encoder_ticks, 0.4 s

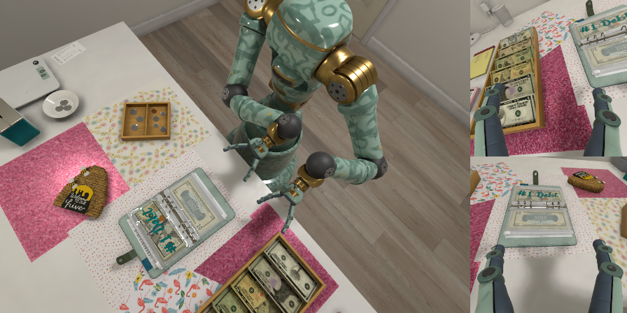R joints 48 -16 -69 101 -30 -113 144, 389 130 117, 86 -14 -49, -8 -99 14, 83, tips 0 -50 96, 0 49 97. L joints 0 49 14 139 27 -70 99, 409 294 125, 87 9 -49, -12 -92 -38, 83, tips 0 50 96, 0 -49 97. Torso joints 256. Camera 593 277 735, -32 -24 -92, -77 63 10
2595,1863,1257,3196,1701,757,3687,83,0,-50,96,0,49,97,2048,2600,2206,3626,2354,1248,3169,83,0,50,96,0,-49,97,256

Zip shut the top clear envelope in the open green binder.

done
